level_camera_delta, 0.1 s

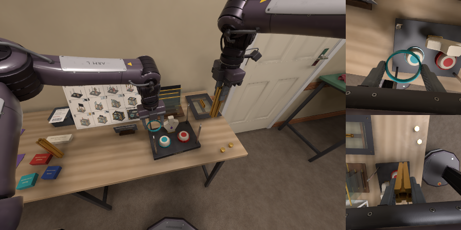R 182 308 407, -1 100 0, 31 0 -95, 24. L -91 471 394, 0 100 0, 95 0 31, 69. Base. Head 3 46. Camera 641, 0 72 70, 100 0 0

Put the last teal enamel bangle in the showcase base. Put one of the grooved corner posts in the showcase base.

R499491501500503500490 L527511495500501500491 B500500500 E501500
